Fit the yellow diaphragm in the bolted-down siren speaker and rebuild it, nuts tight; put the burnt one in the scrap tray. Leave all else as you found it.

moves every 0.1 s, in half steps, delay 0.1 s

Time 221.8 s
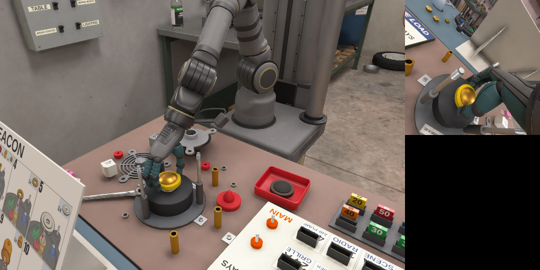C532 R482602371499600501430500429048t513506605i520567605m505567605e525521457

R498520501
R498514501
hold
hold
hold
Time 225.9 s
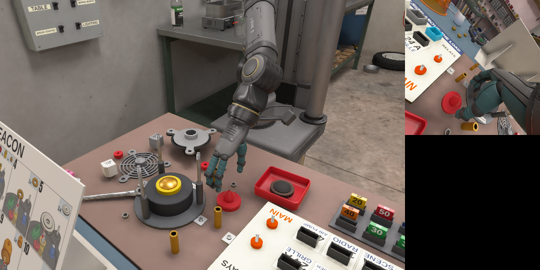C532 R514602369500600500429500429063t513502605i520577605m505577605e536518460

R500550500e470510476
R500528500
hold
hold
hold
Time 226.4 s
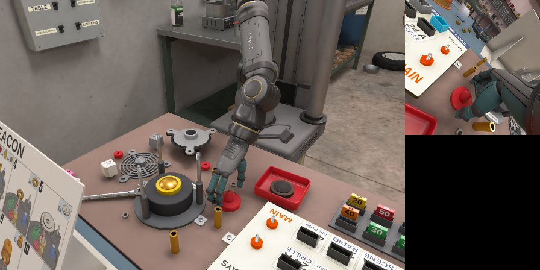C532 R514610369500600500429500429063t513502605i520577605m505577605e531519455

R498500501
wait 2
R498510501
R498520501
R498528501
R498528501
R498520501
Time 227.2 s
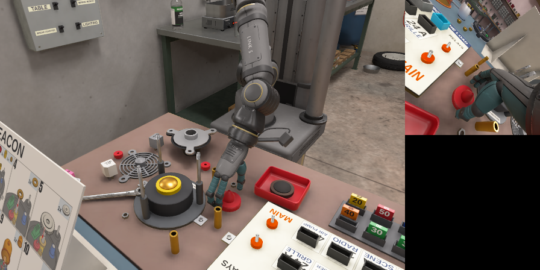C532 R514613369500600500429500429063t513502605i520577605m505577605e530520454

hold
hold
hold
hold
Rt500505500i500495500m500495500
hold
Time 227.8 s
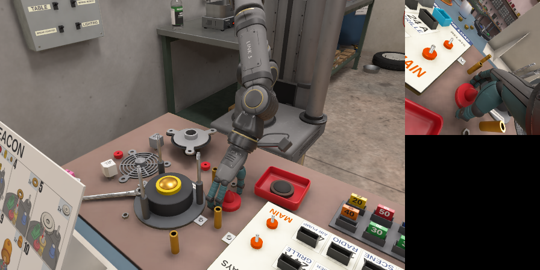C532 R514615369500600500429500429063t513502605i520577605m505577605e529521452

Ri500495500m500495500
Rt500504500i500495500m500495500
Rt500504500i500495500m500495500
Rt500504500i500495500m500495500
Rt500499500i500495500m501500500
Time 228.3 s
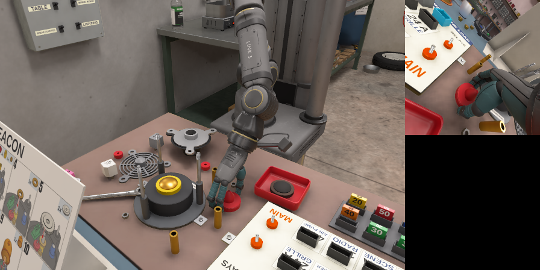C532 R514615369500600500429500429050t513507605i520570605m505570605e529521452

Rt500503500i500499500m500499500
Rt500509500i500498500m500497500
Rt501514499i499497500m500495499
Rt501512499i499496500
Rt501511499i499494500m500494499
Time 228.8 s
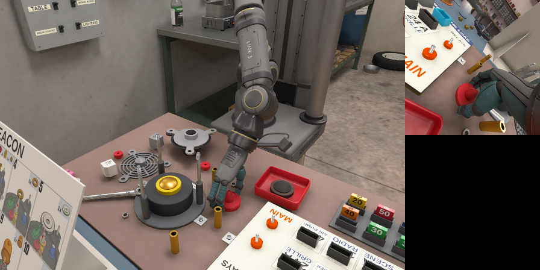C532 R514615369500600500429500429048t513509605i520569605m505569605e529521452

Ri500493499m500493499
hold
hold
R498480501
R498460501
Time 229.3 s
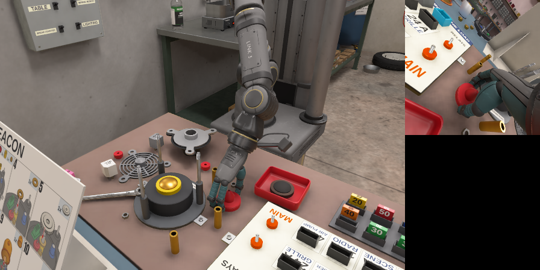C532 R514615369500600500429500429047t513509604i521568605m506568605e529521452

R496430502
R496410500
R494386501
R491370500
R485358500
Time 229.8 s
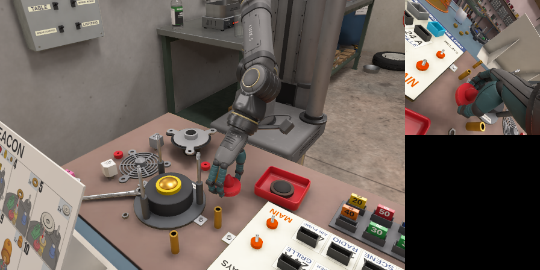C532 R514603369500600500429500429047t513508604i521568605m506568605e535518459

R478356501
R466358502
R451366504
R425392505
R402426506
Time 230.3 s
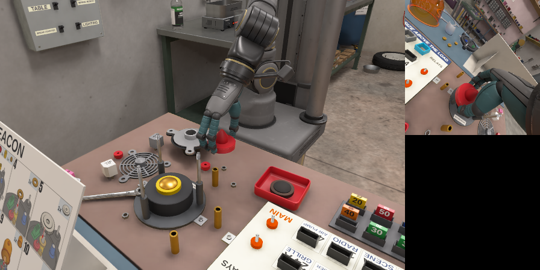C532 R509575369500600500429500430047t513508604i521568605m506568605e544516465

R385480507
R381530507
R398578506
R419608505
R447624504
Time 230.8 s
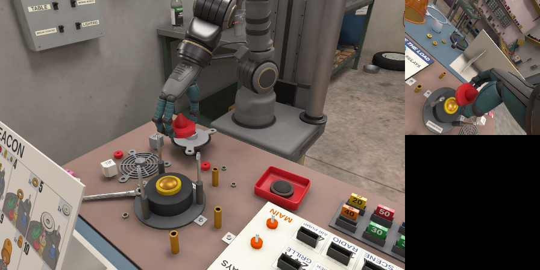C532 R489571370500600500429500429047t513508604i521568605m506568605e536517463

R469624503
R486608502
R495584502
R498554501
hold
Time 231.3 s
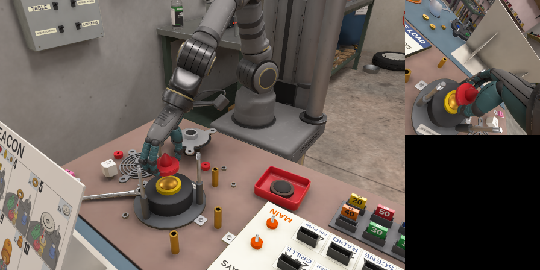C532 R482594371500600500429500429047t513508604i521568605m506568605e528519459

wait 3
R498500501
hold
hold
R500508500
R503514501499500498500
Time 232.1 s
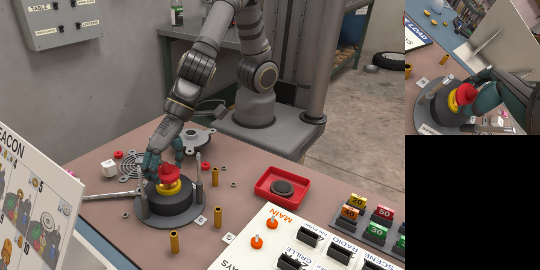C532 R482597371500600500429500429047t513508604i521568605m506568605e527520458

R503520501
R501522502
R500522500
R500522500
hold
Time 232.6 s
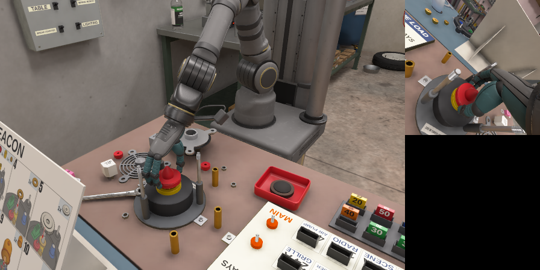C532 R482601371501600500429500429047t513508604i521568605m506568605e526520457

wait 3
Rt500509499i499496500m500496499
Rt500503500i500499500m500499500
Rt500499500i500501500m500501500
Rt500499500i500501500m500501500
Rt500498500i500502500m500502500
Rt500498500i500503500m500503500
Rt500494500i500507500m500506500
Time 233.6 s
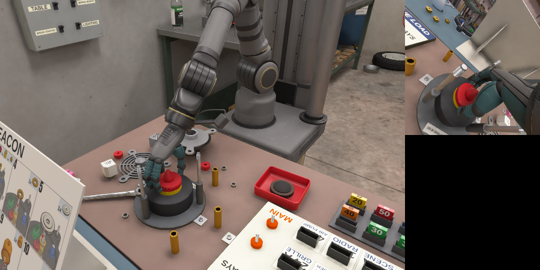C532 R482603371501600500429500429051t513506604i521570605m506570605e526520456

Ri500507500m500507500
Rt500496500
Rt500499500
hold
hold
R498480501t500502500i499498500m500499500
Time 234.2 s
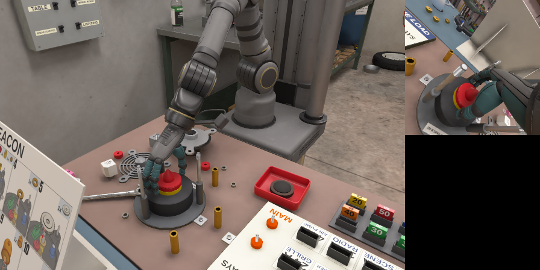C532 R482603371501600500429500429063t513501604i521577605m506577605e526520456

R499458503502498499500t500506500i499496500m500497500
R501428513500494500500t500502500i499499500m500499500
R504406529502486499500t500506500i500497500m500497500
R510400557500474500500t500499500i501500500m500499500
R515404579502462499500
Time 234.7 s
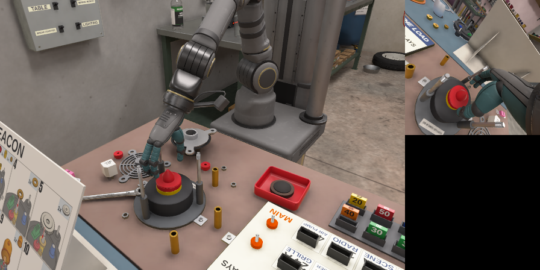C532 R483592373501600500432501427056t513506605i520574605m506575605e529519460

R520416594500454500500t500498500i500501500
R522424600500450500500
R524428603497448499500
R524432603497446499500e580508532
R525442605497446499500
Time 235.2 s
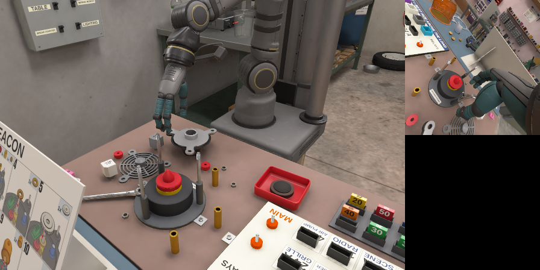C532 R486576392500600501457501410058t513504605i520575605m506574605e549516469

R523458606497446499500
R523490606499448498500
R521522602499450498500
R517566589500458500500
R513600569502466499500
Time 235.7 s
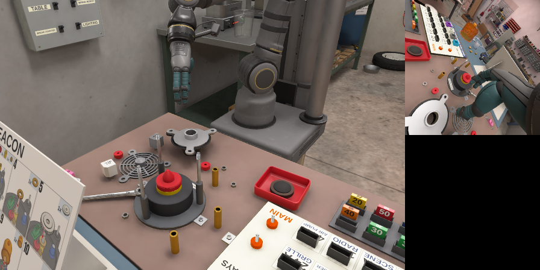C532 R491572412500600500490500400058t513504605i520575605m506574605e559518475

R510618546502478499500
R506620528502486499500
R505602515
R501580508
R499550503
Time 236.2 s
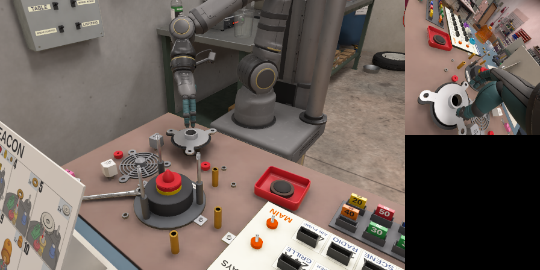C532 R492593420500600500503500400058t513504605i520575605m506574605e555517476

R498528501
hold
hold
hold
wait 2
R500510500t500505500i500494500m500495500
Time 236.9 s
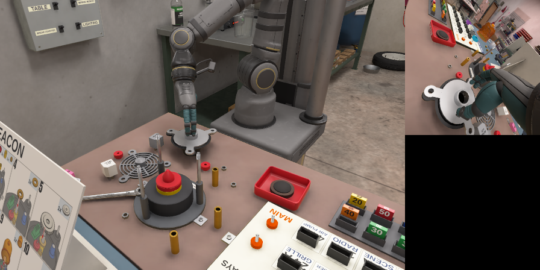C532 R493598420500600500504500400058t513504605i520575605m506574605e553517475

R500520500
R500528500m500495500
R500530500i500499500m500499500
Rt500507500i500497500m500497500
Rt500501500i500499500m500499500
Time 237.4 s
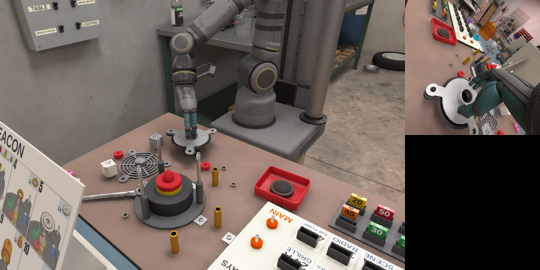C532 R493601420500600500504500400048t513509605i520569605m506570605e551517474

Rt500505500i500497500m500497500
R499502498t500498500i500501500m499500500
hold
Rm500501500
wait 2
Rt500505500i500495500m500495500
hold
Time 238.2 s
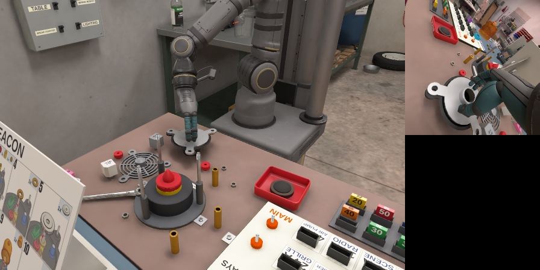C532 R493603420500600500504500400045t513510605i520568605m505568605e550516474

Rt500505500i500495500m500495500
Rt500504500i500495500m500495500
Rt500504500i500495500m500495500
Rt500504500i500495500m500495500
Rt500499500i500495500m500500499
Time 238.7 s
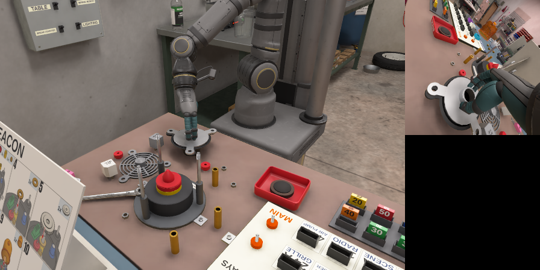C532 R493603420500600500504500400032t513516605i520560605m505561606e550516474

R498500501t500505499i500499500m500498499
Rt501513497i499496499m500494498
Rt502522495i499493498m500491498
Rt502521494i499491497m500490497
Rt501521495i499490498m500489497
hold
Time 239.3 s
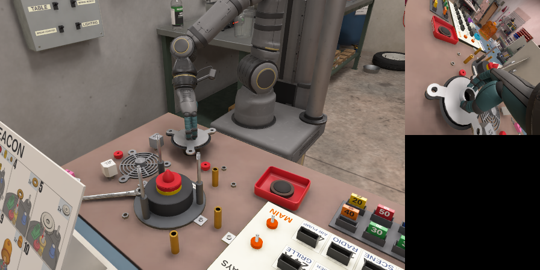C532 R493603420500600500504500400029t513518604i520559605m506560605e550516474

Rt501514497i499493499m499492498
hold
hold
hold
R497482499
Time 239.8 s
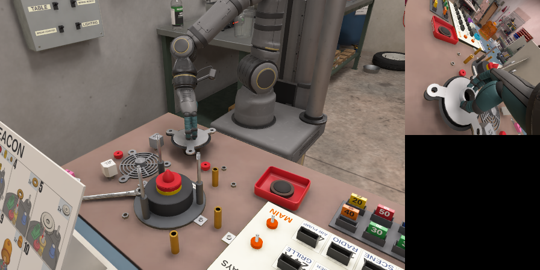C532 R493603420500600500504500400029t513518604i520559605m505560605e550516474

R497460499
R497430493
R496406486500504500500
R491392465499514498500t501515496m500491497e535506500
R486386443499524498500t501517496i499492498m500490497
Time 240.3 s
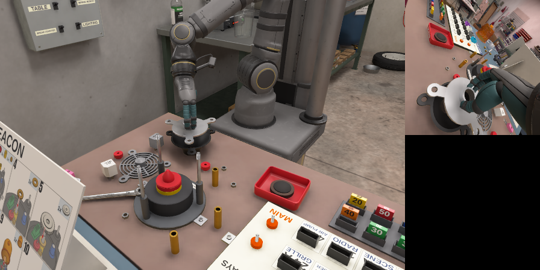C532 R493592419500600500503500400029t513518604i520559605m505560605e554517476

R481400417500534500500t501519495i499491498
R475420395500542500500t501520494i499490497m500489496
R473444381500546500500
R472464372498550501500
R471476371498552501500
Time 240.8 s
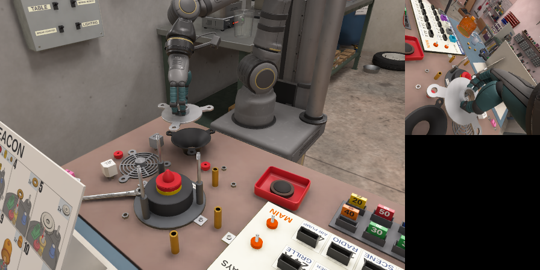C532 R489576402500600502478502402029t513518604i520559605m505560605e555517473

R470482369498552501500
R471486371498550501500
R472492377496548500500
R479506402494536501500
R484518435495524502500
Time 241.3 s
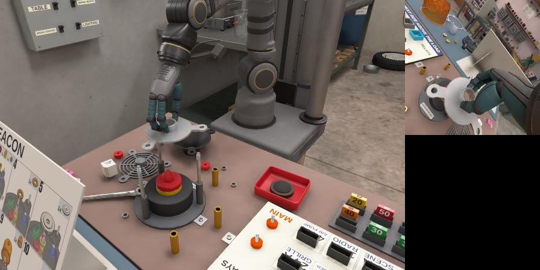C532 R484573378501600502447502415028t513518604i520559605m505560605e540516466

R491520465
R495514485498506501500
hold
hold
hold
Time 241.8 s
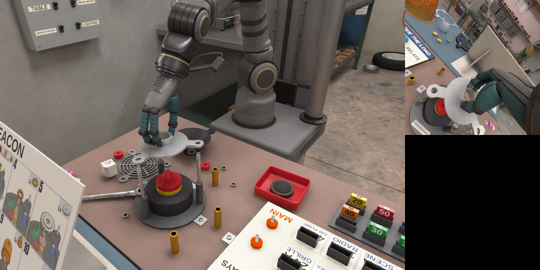C532 R482576371500600500441500420028t513518604i520559605m505560605e532518462

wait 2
R502506499501506502500
R501510497502510504500
R503516497502510504500
R501518497
R500518500501504502500
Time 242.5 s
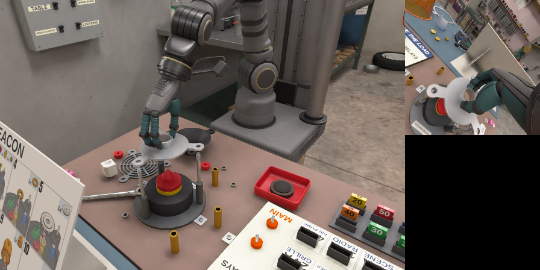C532 R483577371499600501438500422028t513518604i520559605m505560605e532518462

R498518501
hold
Rt503520495
R498502501
hold
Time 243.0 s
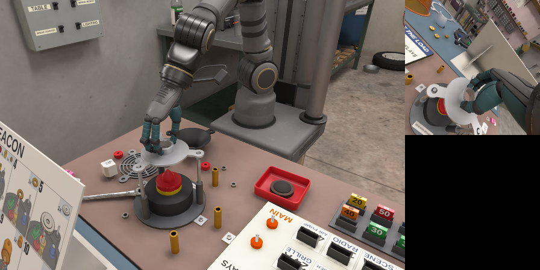C532 R483580371498600501436500423029t513518604i520559605m505560605e531518461

hold
hold
R500518500
R500538500
R500558500
R500566500
